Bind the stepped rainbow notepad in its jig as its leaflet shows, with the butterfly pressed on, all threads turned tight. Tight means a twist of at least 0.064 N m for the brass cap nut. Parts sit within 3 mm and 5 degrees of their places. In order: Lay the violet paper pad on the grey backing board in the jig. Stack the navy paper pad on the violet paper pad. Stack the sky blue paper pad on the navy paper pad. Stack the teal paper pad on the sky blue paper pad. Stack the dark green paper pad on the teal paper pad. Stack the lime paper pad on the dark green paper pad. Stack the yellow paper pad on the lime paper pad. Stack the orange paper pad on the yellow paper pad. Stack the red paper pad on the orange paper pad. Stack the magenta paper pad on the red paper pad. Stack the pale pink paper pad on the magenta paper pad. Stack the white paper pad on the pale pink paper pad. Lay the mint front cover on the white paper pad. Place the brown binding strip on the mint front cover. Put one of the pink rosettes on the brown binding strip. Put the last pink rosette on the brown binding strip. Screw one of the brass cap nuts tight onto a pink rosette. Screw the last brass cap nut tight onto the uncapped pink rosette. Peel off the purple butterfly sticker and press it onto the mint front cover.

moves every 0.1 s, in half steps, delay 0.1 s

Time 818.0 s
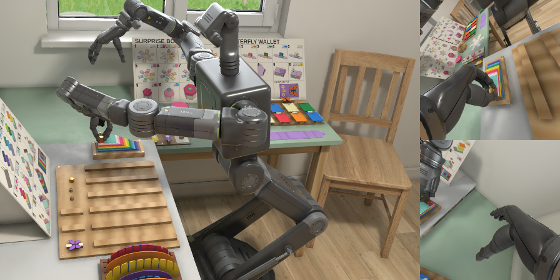C530 R423703736500600500406500467096t515488623i521606624m504606625r487607622l472604602e495690793 L428749669500600500418500443008t519464624i524440626m505444624r490457556l478458551e470699618

Lt500501500i500499500m500498500
Lt499501500i500498499m500497500
Lt499502500i500497500m500497500
Lt499504500i500496500m500496500
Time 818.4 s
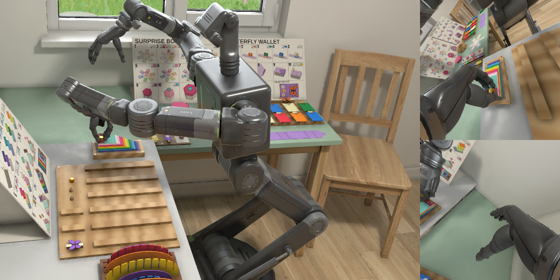C530 R423703736500600500406500467096t515488623i521606624m504606625r487607622l472604602e495690793 L428749669500600500418499443013t519466624i524438626m505440624r490457556l478458551e470699618

Lt500503500i500498500m500496500
hold
Lt499501500m500499501r500502502l500501501
Lt498501500m501500501r500502506l501502505
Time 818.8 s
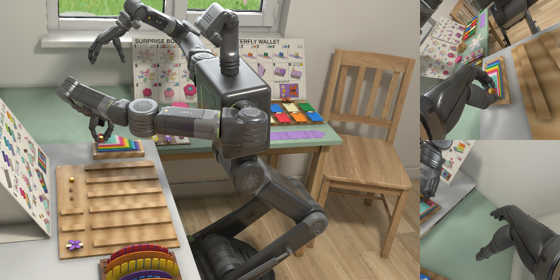C530 R423703736500600500406500467096t515488623i521606624m504606625r487607622l472604602e495690793 L428749669499600500418499443018t518469624i524436626m505437625r490459557l478459551e470699618

Lt497502500m501499501r500500505l500501504
Lr500501503l500501503
Lt498501500r500500502l500500502
Lr500500502
Lr500500502
Lr500500502l500500502
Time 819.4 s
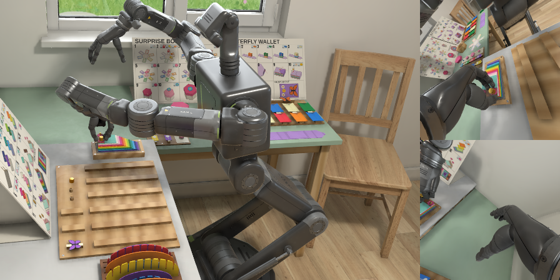C530 R423703736500600500406500467096t515488623i521606624m504606625r487607622l472604602e495690793 L428749669499600500418499443020t515471624i524436626m506436625r490459563l478460557e470699618

L503488499r500500502e501486504
L503472499r500500502e501472503
L498466487500490500500l501500501
L493474470500476500500r500501501
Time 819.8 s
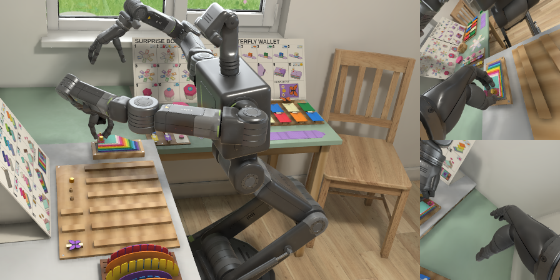C530 R423703736500600500406500467096t515488623i521606624m504606625r487607622l472604602e495690793 L427744668499600499420499439020t515471624i524436626m506436625r490459565l478460559e470695616

L488486456502466501500
L487494451502464501500l500501501
L487498451501462498500
L488498456501462498500
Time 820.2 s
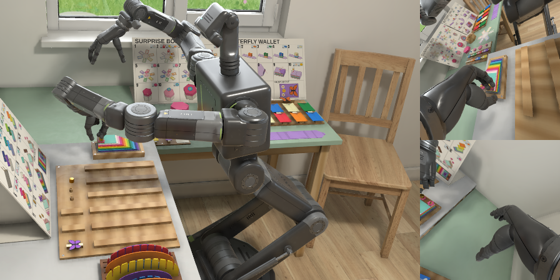C530 R423703735500600500406500467096t515488623i521606624m504606625r487607622l472604602e495690793 L424743658500600500440500420020t515471624i524436626m506436625r490460566l479461559e470695600

L489500458502462501500t500504500i500496500m500496500e508498435
L490504461502462501500
L490504463500462500500t500503500
L491508465500464500500
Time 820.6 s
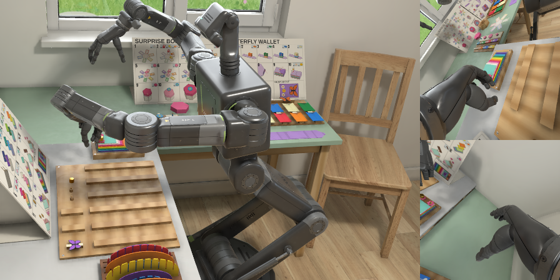C530 R423703735500600500406500467096t515488623i521606624m504606625r487607622l472604602e495690793 L422745650500600500464500407027t515474624i524432626m506432625r490460566l478461560e472695587

L492508468500464500500
L493510470500462500500
L493510470500462500500
L493510470502462501500e518496455
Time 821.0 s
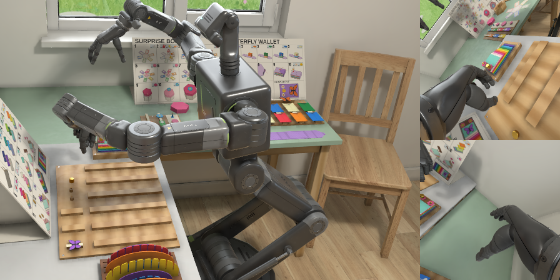C530 R423703736500600500406500467096t515488623i521606624m504606625r487607622l472604602e495690793 L420747644500600500487500401027t515474624i524432626m506432625r490460566l478461560e476697576

L493508470502462501500
L492508470500462500500
L492508470500462500500
L493508470500464500500
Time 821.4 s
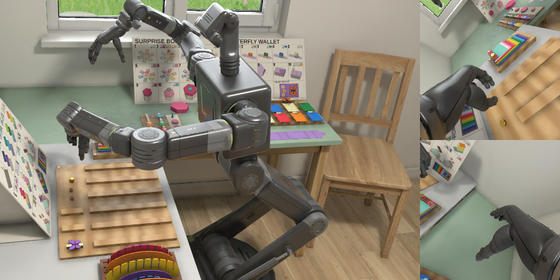C530 R423703736500600500406500467096t515488623i521606624m504606625r487607622l472604602e495690793 L417750637501600500518500402027t515474624i524432626m506432625r490460566l478461560e480696568

L493508470499464502500
L493510470499464502500e516484474
L492510470500462500500
L492510470500462500500
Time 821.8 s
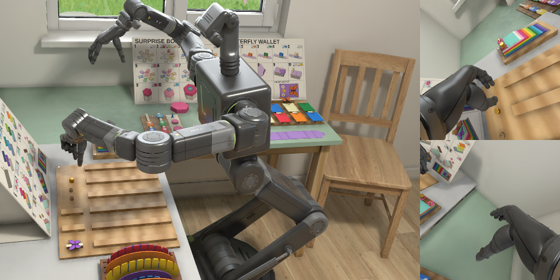C530 R423703736500600500406500467096t515488623i521606624m504606625r487607622l472604602e495690793 L415752631501600500544500410027t515474624i524432626m506432625r490460566l478461560e484693562

L492510470500462500500
L493508470502462501500
L493508470502464501500
L493508472500466500500e510472491
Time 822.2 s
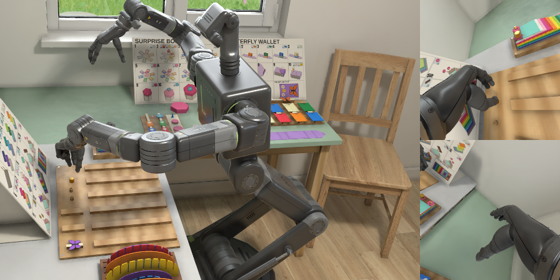C530 R423703736500600500406500467096t515488623i521606624m504606625r487607622l472604602e495690793 L414754626500600501564501423027t515474624i524432626m506432625r490460566l478461560e487690558

L495508477500470500500
L497502484499478502500
L500502489499486502500
hold
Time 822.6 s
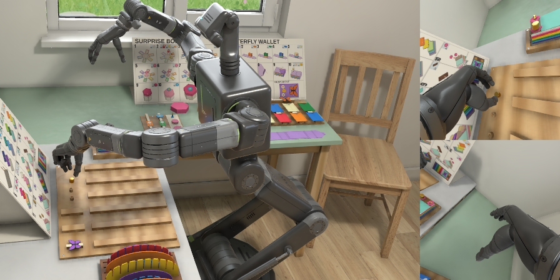C530 R423703736500600500406500467096t515488623i521606624m504606625r487607622l472604602e495690793 L412756622500600501577501436027t515474624i524432626m506432625r490460566l478461560e488686557

hold
hold
L503512497498500499500
L504528495
L504534495
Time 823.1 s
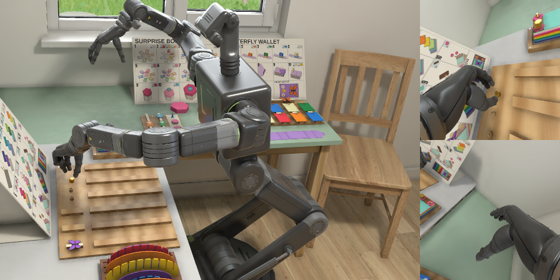C530 R423703736500600500406500467096t515488623i521606624m504606625r487607622l472604602e495690793 L413759622500600500577500436027t515474624i524432626m506432625r490460566l478461560e487687557

L501530496
L503518499
hold
L502498501500500500500
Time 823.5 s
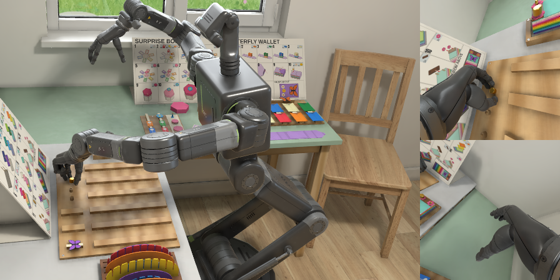C530 R423703735500600500406500467096t515488623i521606624m504606625r487607622l472604602e495690793 L413763621500600500577500436027t515474624i523433625m506432625r490460566l478461560e487690557

Lt500497500i500503500m500503500
Lt500494500i500505500m500505500
Li500505500
Lt500495500i500506500m500505500
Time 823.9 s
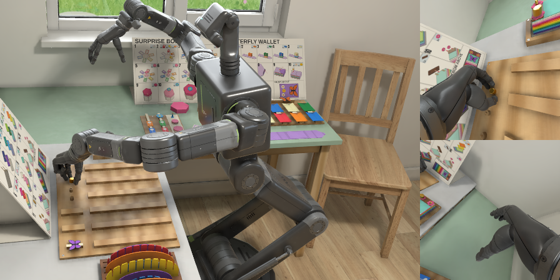C530 R423703736500600500406500467096t515488623i521606624m504606625r487607622l472604602e495690793 L413763622500600500577500436019t515470624i524436626m506436625r490460566l478461560e487690557

Lt500496500i500506500m500505500
Lt500496500i500506500m500505500
Lt500496500i500506500m500505500
Lt500501500i500501499m500505500
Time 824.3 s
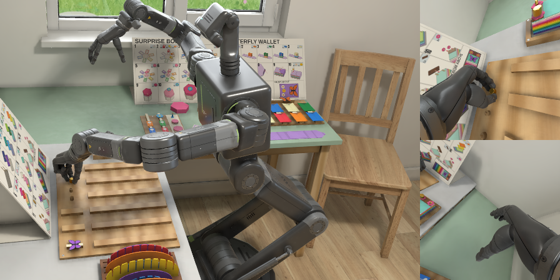C530 R423703736500600500406500467096t515488623i521606624m504606625r487607622l472604602e495690793 L413763622500600500577500436011t515467625i524441626m506441625r490460566l478461560e487690557

Lt500498499i500503499m500501499
Lt501493498i499504499m500501499l500499499
Lt501488496i499506498m500502498r500500497l501499498
Lt501486496i499507498m500505498l501499497
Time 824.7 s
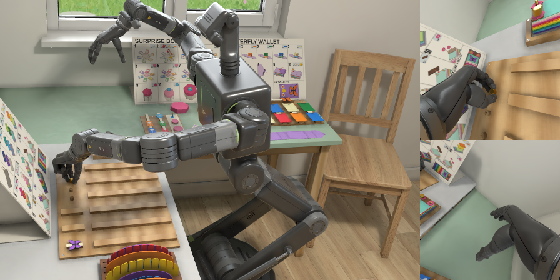C530 R423703736500600500406500467096t515488623i521606624m504606625r487607622l472604602e495690793 L413763622500600500577500436010t515467624i524442626m506442625r490460566l478461559e487690557

Lr500500497
Lt502489497r500500497l500500498
Lr500500497l500500498
Lr500500497l500500498
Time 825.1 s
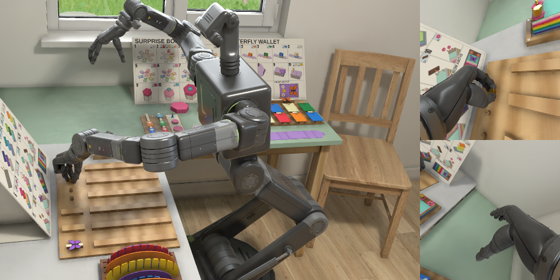C530 R423703736500600500406500467096t515488623i521606624m504606625r487607622l472604602e495690793 L413763622500600500577500436008t514465624i525443626m507442625r490460561l479460556e487690557

hold
Lr500499497l500499498
L503490499
L503472499
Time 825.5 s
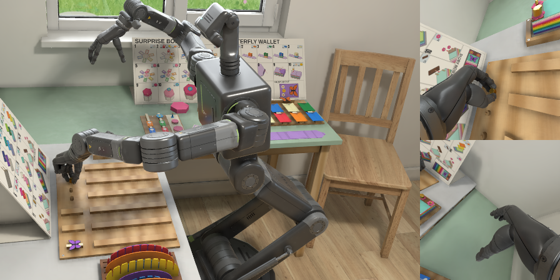C530 R423703736500600500406500467096t515488623i521606624m504606625r487607622l472604602e495690793 L413762622500600500577500436008t515465624i525443626m507442625r490459558l478459553e487690557

L503460510500492500500t503489497r500499498l500499498e498468506
L509462524500478500500i498507498e492450516
L511470536500468500500e486446529
L511476540500464500500i498508497r499499499e484454535
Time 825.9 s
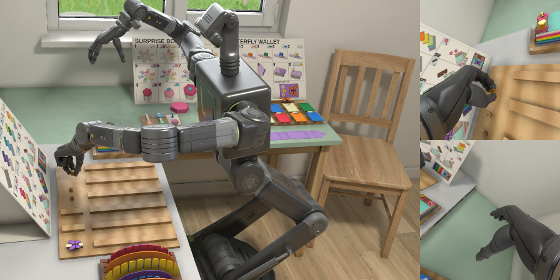C530 R423703736500600500406500467096t515488623i521606624m504606625r487607622l472604602e495691793 L414755627501600500586499449008t515465624i525443626m507443625r490459556l478458551e486681560

L512478544500464500500e483464536
L513482543500462500500e480476540
L513482543500462500500e479482541
L512480544500462500500e477484547
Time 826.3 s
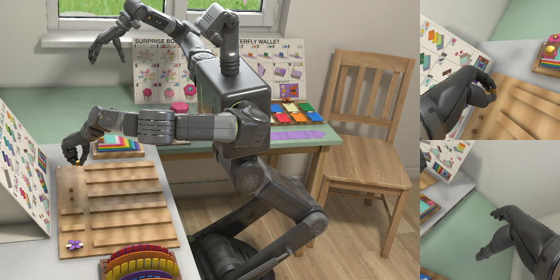C530 R423703736500600500406500467096t515488623i521606624m504606625r487607622l472604602e495690793 L416752635501600500596499471008t515465624i525443626m507443625r490458556l478458551e482675568

L512480544500462500500e478484550
L515480543500462500500e480484550
L515480543499460502500e481484555
L513484543499462502500e480490559
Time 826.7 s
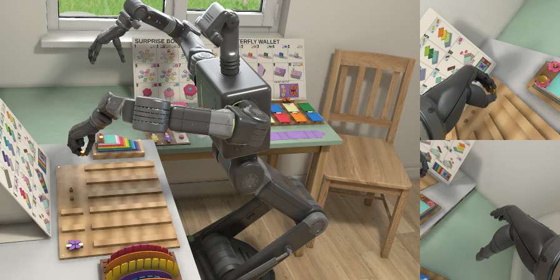C530 R423703736500600500406500467096t515488623i521606624m504606625r487607622l472604602e495690793 L419748646500600500600500502008t515466624i525443626m507443625r490458556l478458551e478672578

L510480544500462500500e480492563
L513482543500462500500e482496564
L513480543500462500500e481512559
L512482544500464500500e481522561
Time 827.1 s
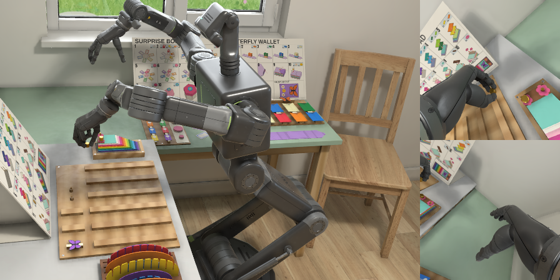C530 R423703736500600500406500467096t515488623i521606624m504606625r487607622l472604602e495690793 L420745654500600500596500527008t515466624i525443626m507443625r490458556l478458551e474672590

L514486551500464500500e479538565
L517486565500462500500e481546578
L522492577500464500500e484560590
L525496587500466500500e491562605
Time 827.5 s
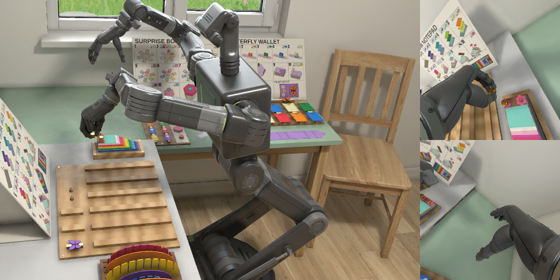C530 R423703736500600500406500467096t515488623i521606624m504606625r487607622l472604602e495690793 L423742667500600500586500551008t515466624i525443626m507443625r490458556l478458551e470681606

L522504576500474500500e498554597
L514508545499486502500e501558558
L505510515499494502500e500560523
Le501538509
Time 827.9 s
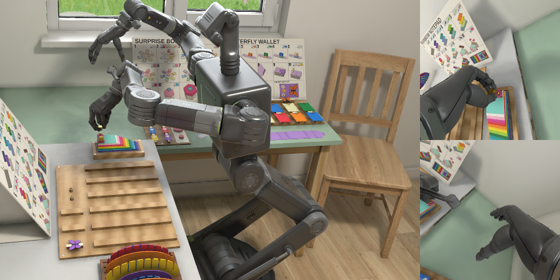C530 R423703736500600500406500467096t515488623i521606624m504606625r487607622l472604602e495691793 L426744679500600500578500562008t515466624i525443626m507443625r490458556l478458551e470693618

hold
hold
hold
hold
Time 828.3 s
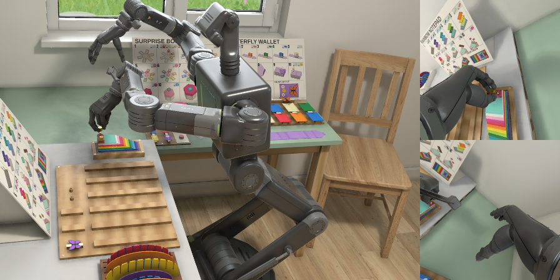C530 R423703736500600500406500467096t515488623i521606624m504606625r487607622l472604602e495690793 L426744678500600500578500562008t515466624i525443626m507443625r490458556l478458551e470695618

Lt503488496r500499500
hold
L503500497
hold
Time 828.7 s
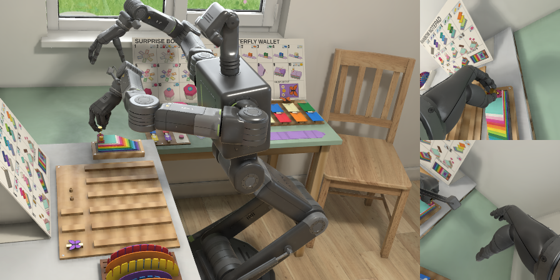C530 R423703736500600500406500467096t515488623i521606624m504606625r487607622l472604602e495690793 L426744678500600500578500562008t516465624i525443626m507443625r490457556l478458551e470695618

hold
hold
L503498499500504500500
L502498501502510501500
L502500501502518501500
